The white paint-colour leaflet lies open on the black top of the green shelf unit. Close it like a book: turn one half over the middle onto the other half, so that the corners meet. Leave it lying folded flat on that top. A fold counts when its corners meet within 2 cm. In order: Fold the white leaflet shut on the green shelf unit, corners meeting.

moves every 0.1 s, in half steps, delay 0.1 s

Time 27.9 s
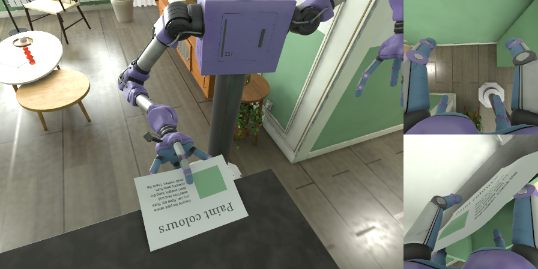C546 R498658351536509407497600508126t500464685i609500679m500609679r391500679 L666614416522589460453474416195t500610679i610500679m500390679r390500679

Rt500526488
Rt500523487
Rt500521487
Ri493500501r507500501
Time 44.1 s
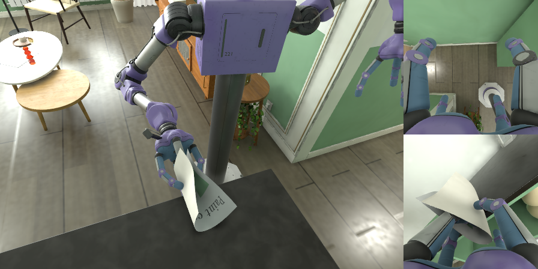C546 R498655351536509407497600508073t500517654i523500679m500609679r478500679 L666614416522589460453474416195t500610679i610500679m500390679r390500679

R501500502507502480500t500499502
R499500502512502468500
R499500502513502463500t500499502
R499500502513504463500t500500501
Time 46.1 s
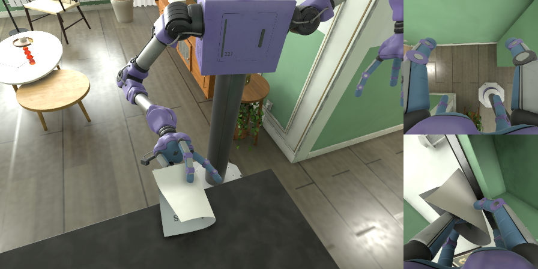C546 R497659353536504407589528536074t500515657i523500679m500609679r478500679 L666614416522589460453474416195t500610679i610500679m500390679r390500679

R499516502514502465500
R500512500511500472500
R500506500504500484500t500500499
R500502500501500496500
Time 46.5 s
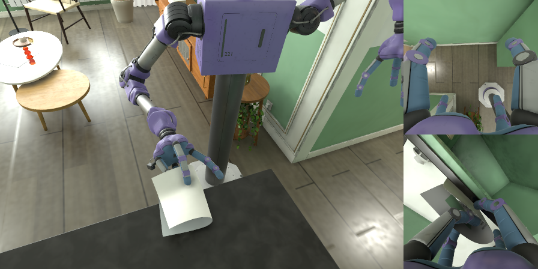C546 R497662353536504407593502536073t500517654i523500679m500609679r478500679 L666614416522589460453474416195t500610679i610500679m500390679r390500679

hold
Rt500500501
hold
Rt500488513m500514493
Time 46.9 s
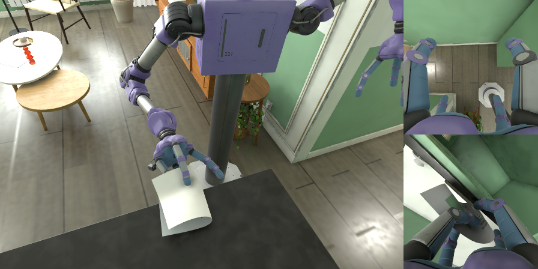C546 R497663353536504407593500536073t500517653i523500679m500609679r478500679 L666614416522589460453474416195t500610679i610500679m500390679r390500679

Rt500487506m500516492
Rt500487506m500516492
Rt500483509m500514491
Rt500467521m500513491
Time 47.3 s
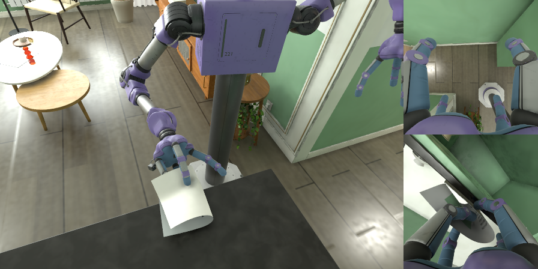C546 R497663353536504407593500536100t500504662i523500679m500624672r478500679 L666614416522589460453474416195t500610679i610500679m500390679r390500679

Rt500466519m500512491
Rt500465514
Rt500464508
Rt500467503
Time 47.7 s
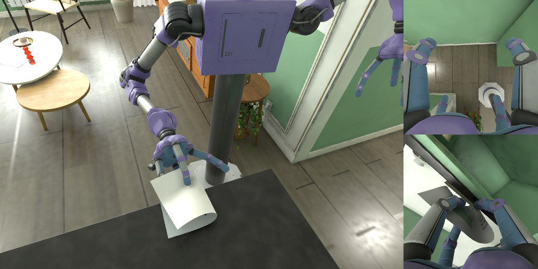C546 R497663353536504407593500536153t500465685i523500679m500638662r478500679 L666614416522589460453474416195t500610679i610500679m500390679r390500679

Rt500468500
Rt500468497
Rt500469495
Rt500469492
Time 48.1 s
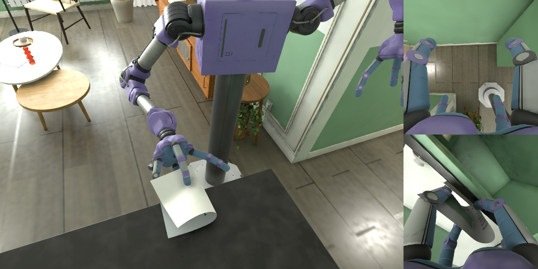C546 R497663353536504407593500536195t500422688i523500679m500639661r478500679 L666614416522589460453474416195t500610679i610500679m500390679r390500679

Rt500470489
Rt500471487i492500499r508500499
Rt500472485
Rt500473482i492500499r508500499
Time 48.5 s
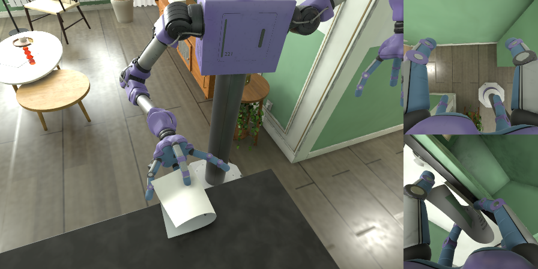C546 R497663353536504407593500536195t500382675i521500679m500639661r479500679 L666614416522589460453474416195t500610679i610500679m500390679r390500679

Rt500478483i492500499r508500499
Rt500486488i492500499r508500498
hold
hold
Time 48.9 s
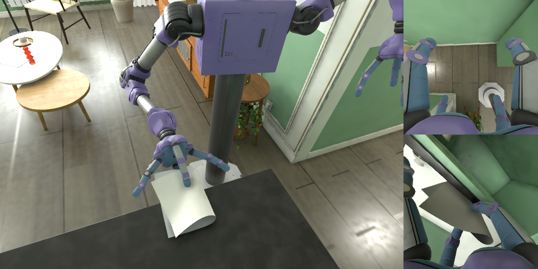C546 R497663353536504407593500536195t500352655i512500678m500639661r489500678 L666614416522589460453474416195t500610679i610500679m500390679r390500679

hold
hold
hold
Ri505500501r505500498
Ri508500501r507500496
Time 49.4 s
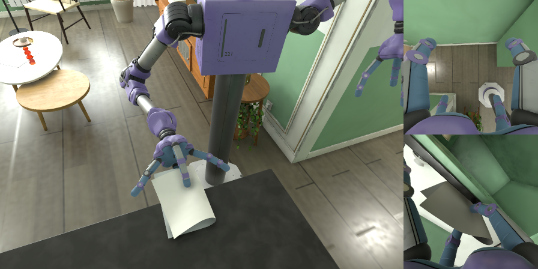C546 R497663353536504407593500536195t500350653i510500678m500639661r490500678 L666614416522589460453474416195t500610679i610500679m500390679r390500679

Ri508500501
Ri519500507
Ri519500507
Ri519500506
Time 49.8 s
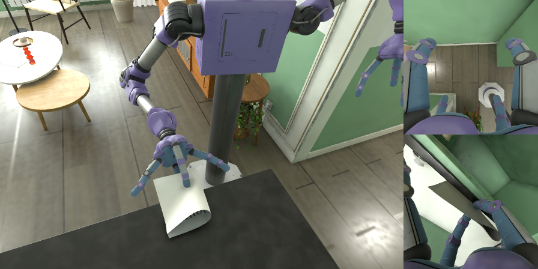C546 R497663353536504407593500536195t500350653i525500683m500639661r496500675 L666614416522589460453474416195t500610679i610500679m500390679r390500679

Ri520500505
Ri520500504
Ri520500503
Ri520500501
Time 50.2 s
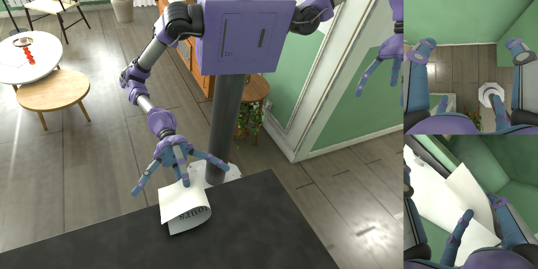C546 R497663353536504407593500536195t500350653i549500689m500639661r497500674 L666614416522589460453474416195t500610679i610500679m500390679r390500679

Ri521500500
Ri520500499
Ri519500498
R500498500502500499500i517500497
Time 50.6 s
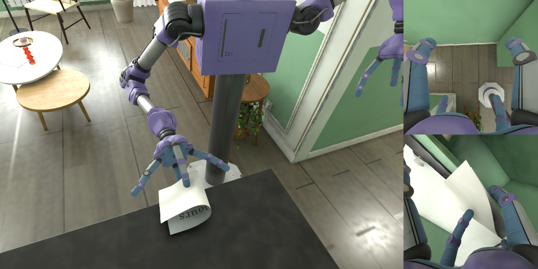C546 R497663353536504407593500536195t500350653i574500689m500639661r497500674 L666614416522589460453474416195t500610679i610500679m500390679r390500679

R499496498514500505500i516500497
R499496498525500510500i516500496
R501496496535500514500i515500495
R502496493537500515500i514500495
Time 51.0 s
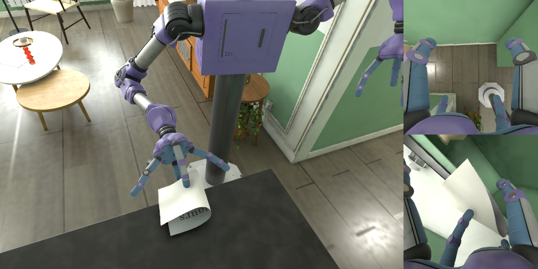C546 R497663353536516408593500536195t500350653i594500685m500639661r497500674 L666614416522589460453474416195t500610679i610500679m500390679r390500679

R504496491537500515500i515500494
R503496489537500515500i516500493
R505496488535500514500i515500493
R507496486535500514500i515500493
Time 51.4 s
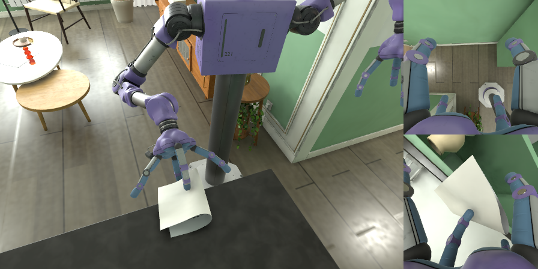C546 R498662351533543416593500536195t500350653i612500678m500639661r497500674 L666614416522589460453474416195t500610679i610500679m500390679r390500679

R506496484535500514500i514500492
R508498481535500514500i513500492
R507498480535500514500i511500492
R508500477535502516500i512500491
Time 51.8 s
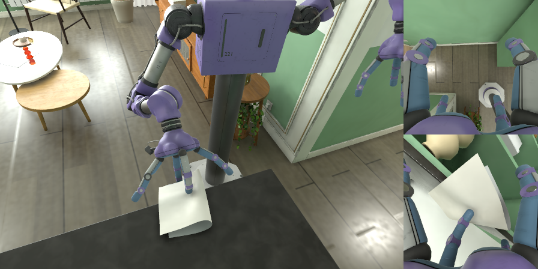C546 R499663349528565429593499537195t500350653i629500669m500639661r497500674 L666614416523589460453474416195t500610679i610500679m500390679r390500679

R508502475533502514500i510500493
R510504477530500513500
R510506477525500510500
R514510476517502508500
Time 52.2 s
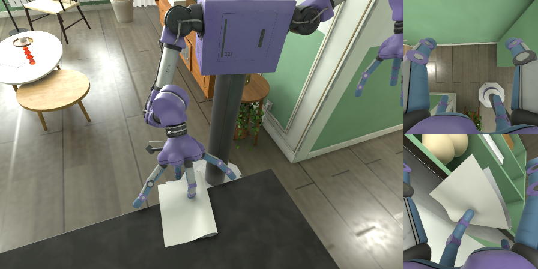C546 R501663345522581445593499537195t500350653i640500661m500639661r498500673 L666614416523589460453474416195t500610679i610500679m500390679r390500679

R519512468t500502501
R522512459t500506504
R524512448t500507504
R524512442t500506503r496500503
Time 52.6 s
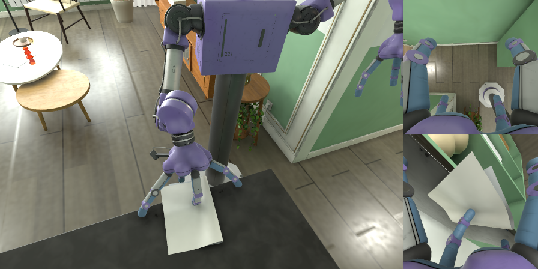C546 R505663338520584449593500537195t500354656i640500661m500639661r501500671 L666614416522589460453474416195t500610679i610500679m500390679r390500679

R520512443
R516512450
R512512466
R506512482
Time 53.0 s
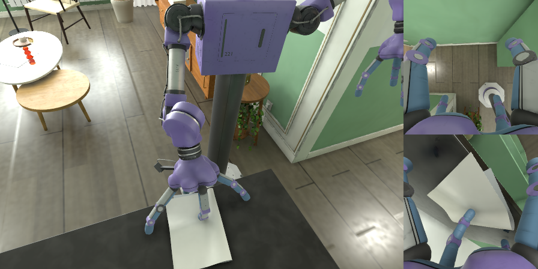C546 R509663327520584450593500537195t500358658i640500661m500639661r501500671 L666614416522589460453474416195t500610679i610500679m500390679r390500679

hold
R498512499
hold
R498510499
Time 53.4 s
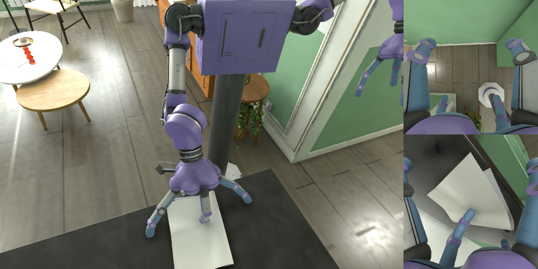C546 R510663326520584449593500537195t500358658i640500661m500639661r501500671 L666614416522589460453474416195t500610679i610500679m500390679r390500679

R496500501
R495488505
R497480505
R502478506
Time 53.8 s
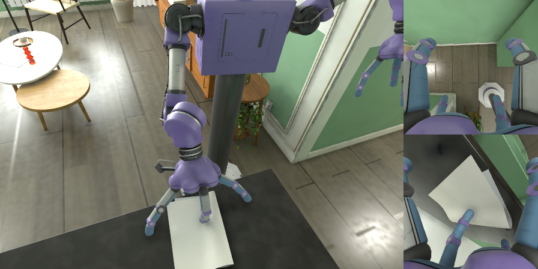C546 R509661327520584449593500536195t500358658i640500661m500639661r498500674 L666614416522589460453474416195t500610679i610500679m500390679r390500679

R510488506
R519496508
R521502509
R519506508
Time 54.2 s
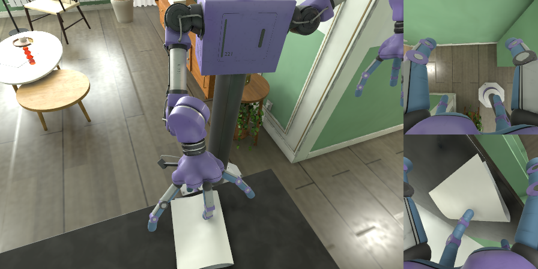C546 R512658328520584449593500536195t500358658i640500661m500639661r497500674 L666614416522589460453474416195t500610679i610500679m500390679r390500679

R512518505
R507526502
R502520499
hold
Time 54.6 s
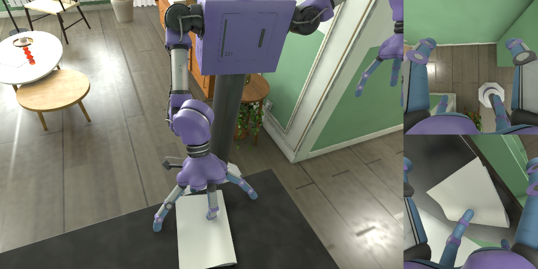C546 R514662329520584449593500536195t500358658i640500661m500639661r497500674 L666614416522589460453474416195t500610679i610500679m500390679r390500679

R500502500
hold
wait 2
R500484500
R502468499
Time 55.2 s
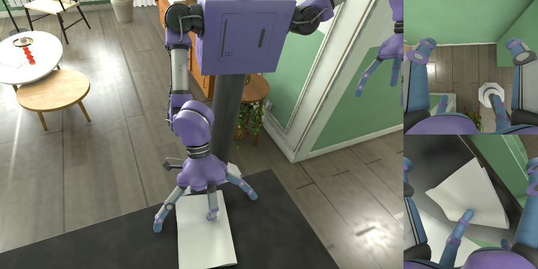C546 R514662329520584449593500536195t500358658i640500661m500639661r497500674 L666614416522589460453474416195t500610679i610500679m500390679r390500679

R506458500
R509460502
R513470503
R517484502
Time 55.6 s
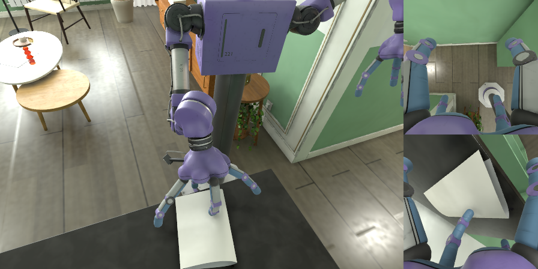C546 R515654329520584449593500536195t500358658i640500661m500639661r497500674 L666614416522589460453474416195t500610679i610500679m500390679r390500679

R519498503
R518508504
R516516504
R513524503
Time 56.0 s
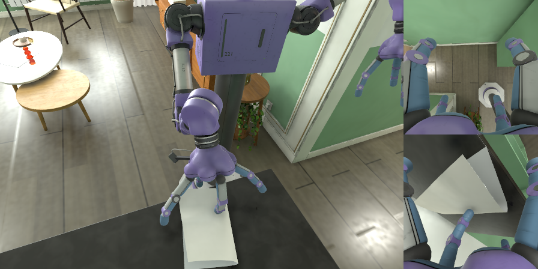C546 R519654330520584449593500536195t500358658i640500661m500639661r497500674 L666614416522589460453474416195t500610679i610500679m500390679r390500679

R511530501
R509530502
R504526501
R502520501
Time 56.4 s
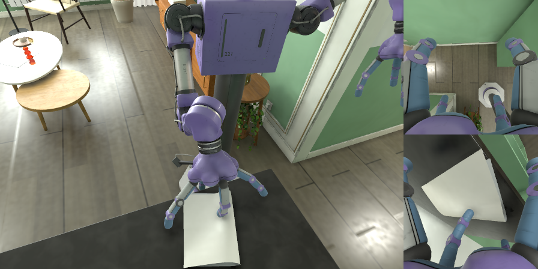C546 R521660330520584449593500536195t500358658i640500661m500639661r497500674 L666614416522589460453474416195t500610679i610500679m500390679r390500679

R500512500
hold
hold
hold
R506482498
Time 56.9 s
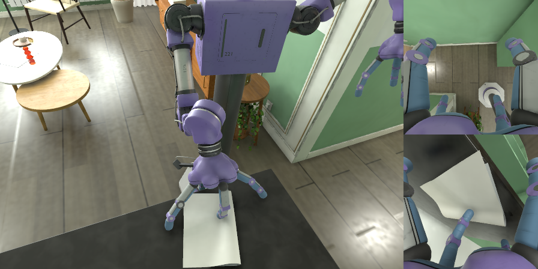C546 R521662330520584449593500536195t500358658i640500661m500639661r497500674 L666614416522589460453474416195t500610679i610500679m500390679r390500679

R512468497
R528472495
R536490495
R529518499
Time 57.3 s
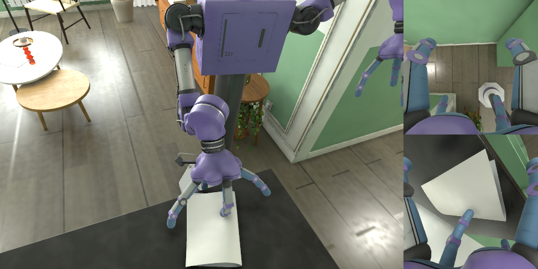C546 R524658330520584449593500536195t500358658i640500661m500639661r497500674 L666614416522589460453474416195t500610679i610500679m500390679r390500679

R515538500
R507540502
R505526503
R502518501
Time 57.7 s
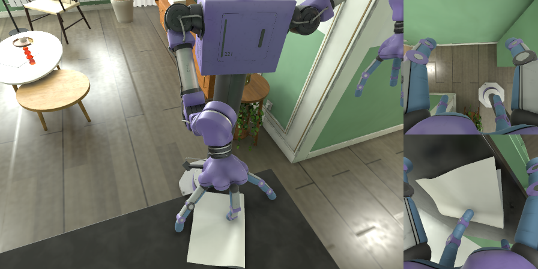C546 R528663330520584449593500536195t500358658i640500661m500640661r497499674 L666614416522589460453474416195t500610679i610500679m500390679r390500679

Rr501503500
Rr501505500
Rr502507500
Rr502509501
R495514503r503510500
R483510513r504510499
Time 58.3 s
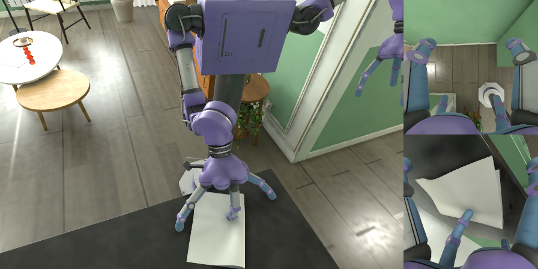C546 R528663330520583448593500536195t500358658i640500661m500640661r497499674 L666614416522589460453474416195t500610679i610500679m500390679r390500679

R474506519502500501500r503505498
R468502521502500506500r505497496
R470494520499500513500r506488495
R477482516494500518500r503492497
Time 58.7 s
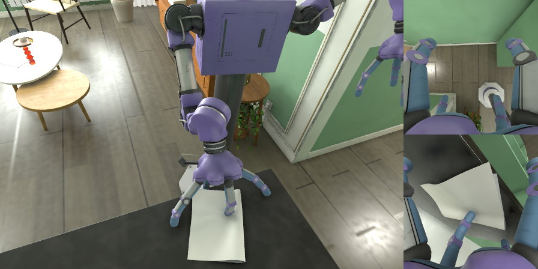C546 R524662333519583448593502536195t500358658i640500661m500640661r496506675 L666614416522589460453474416195t500610679i610500679m500390679r390500679

R488480509494500516500r500498500
R495488503r498502501
hold
Rr499501501
